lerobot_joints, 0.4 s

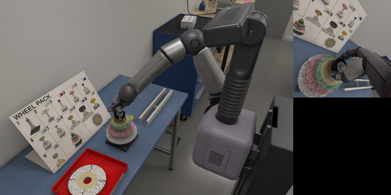R joints 151 0 30 109 -71 -46 109, 503 -33 171, 0 1 -100, 86 -51 -1, 40, tips 16 14 104, 21 64 105, 7 68 106, -9 36 47. Torso joints 725. Base. Camera 38 557 806, 38 -71 -59, -88 -47 0
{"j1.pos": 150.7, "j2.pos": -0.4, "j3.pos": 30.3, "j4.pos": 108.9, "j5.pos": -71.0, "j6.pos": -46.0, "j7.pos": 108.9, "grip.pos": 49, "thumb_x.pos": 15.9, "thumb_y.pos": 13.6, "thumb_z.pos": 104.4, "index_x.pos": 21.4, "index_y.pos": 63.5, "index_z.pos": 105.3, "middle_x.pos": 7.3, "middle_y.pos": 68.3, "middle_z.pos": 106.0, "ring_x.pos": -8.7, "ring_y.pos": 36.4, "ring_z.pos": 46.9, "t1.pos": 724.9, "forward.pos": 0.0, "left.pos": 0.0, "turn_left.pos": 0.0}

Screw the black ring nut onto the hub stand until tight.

{"j1.pos": 151.3, "j2.pos": 0.1, "j3.pos": 29.9, "j4.pos": 110.0, "j5.pos": -71.7, "j6.pos": -44.6, "j7.pos": 107.6, "grip.pos": 27, "thumb_x.pos": 14.3, "thumb_y.pos": 47.0, "thumb_z.pos": 93.1, "index_x.pos": 18.4, "index_y.pos": 45.5, "index_z.pos": 100.3, "middle_x.pos": 4.3, "middle_y.pos": 45.3, "middle_z.pos": 98.0, "ring_x.pos": -8.7, "ring_y.pos": 36.5, "ring_z.pos": 46.9, "t1.pos": 725.0, "forward.pos": 0.0, "left.pos": -0.1, "turn_left.pos": 0.0}
